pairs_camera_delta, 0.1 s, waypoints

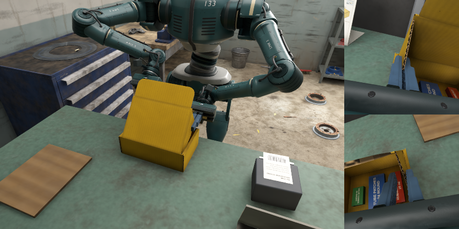R -125 -31 873, -31 91 -27, -91 -20 37, 18. L 67 42 807, -39 57 -72, -92 -22 32, 2. Base. Camera 592, 0 -84 -55

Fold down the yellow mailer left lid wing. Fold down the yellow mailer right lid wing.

R: position x=-7 y=-35 z=+5 rotation rx=+5.5 ry=-2.9 rz=-1.1 grip=+5 | L: position x=+0 y=+0 z=-1 rotation rx=+0.3 ry=-0.3 rz=-0.3 grip=-2 | base forward=+0 left=+0 turn_left=+0.0
